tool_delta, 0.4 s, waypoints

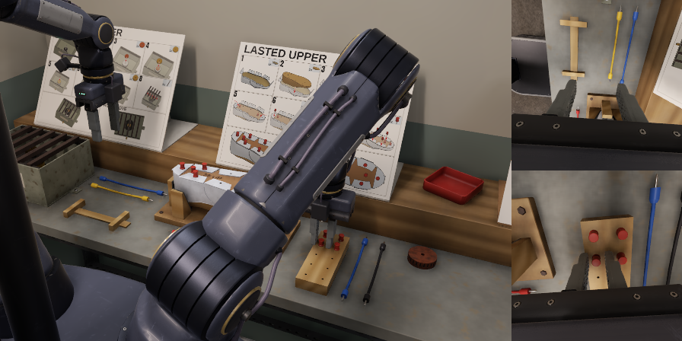R 145 651 876, 0 100 0, 92 0 -40, 22. L -334 489 1063, 0 100 0, 40 0 92, 54. Base. Camera 689, 0 49 87, 100 -1 0

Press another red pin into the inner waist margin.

R500500499500501500478 L500500500 B500500500
